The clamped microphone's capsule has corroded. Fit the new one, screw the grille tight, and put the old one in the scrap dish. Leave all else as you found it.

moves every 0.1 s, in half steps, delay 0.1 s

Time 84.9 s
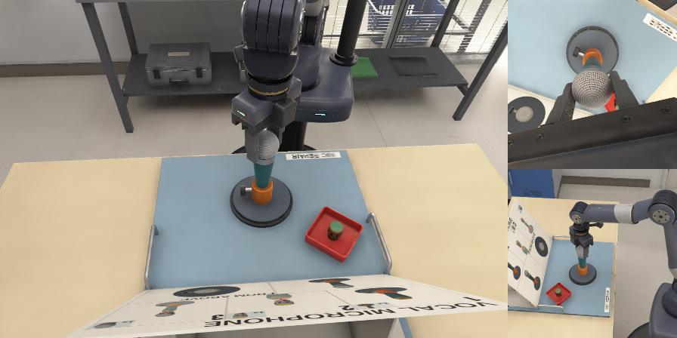C548 R506612359500600500570500572049e524521436

R498496503500540500500
hold
R499496502500502500500
hold
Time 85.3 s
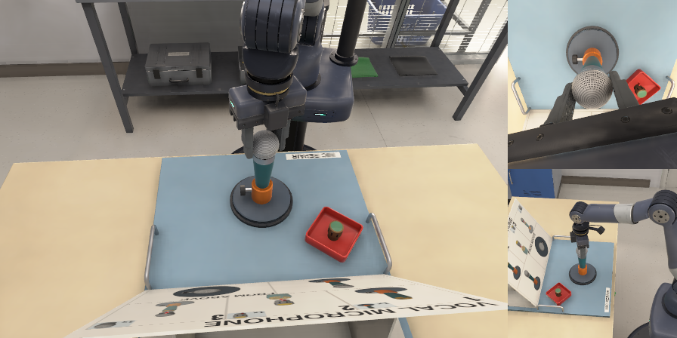C548 R506612359500600500594500535049e524521436

hold
R498496503500500500514
R498496503500500500511
hold
hold
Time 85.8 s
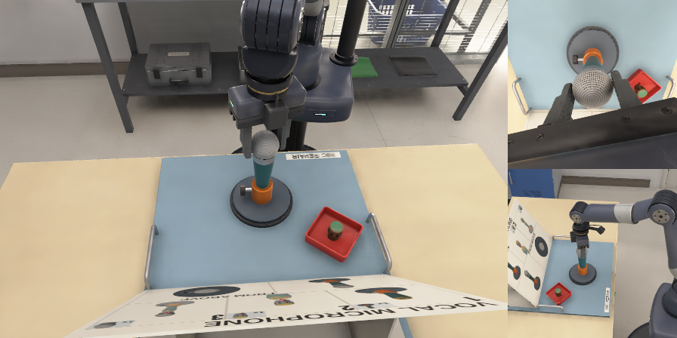C548 R506611359500600500594500534058e524521436

R502500501500494500500
R502500501500470500500
R499500502500442500500
R499500502500416500500
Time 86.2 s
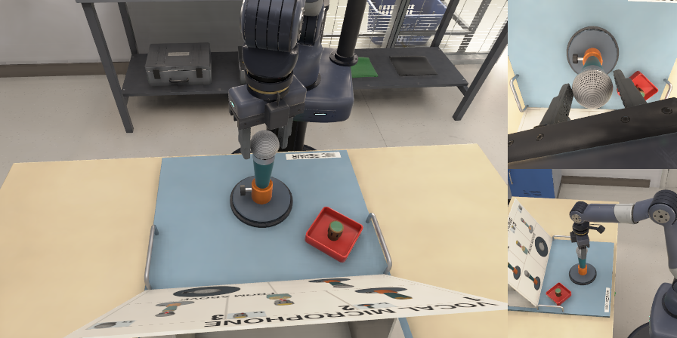C548 R506611359500600500590500543060e524521436

R499500502500398500500
R500500503500392500500
R499498502500392500500
R500498500500390500500
